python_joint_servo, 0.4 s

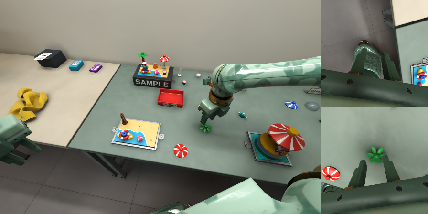R joints 110 72 -115 129 107 -89 75, 389 -310 64, 1 1 -100, 16 -99 -1, 35. L joints 124 63 -117 123 123 -94 117, 427 286 132, -1 0 -100, 53 -85 0, 33. Torso joints 247. Base. Head -20 50. Camera 178 -26 496, 60 -22 -77, -34 -94 0
right.servo_j([1.922, 1.258, -2.007, 2.253, 1.870, -1.551, 1.304])
right.gripper.move(0.035)
left.servo_j([2.165, 1.103, -2.042, 2.148, 2.155, -1.648, 2.046])
left.gripper.move(0.033)
torso.move(0.247)
base.move(0.000, 0.000, 0.000)
head.move(-0.349, 0.874)

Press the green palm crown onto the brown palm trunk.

right.servo_j([1.822, 1.249, -2.027, 2.222, 1.740, -1.455, 1.272])
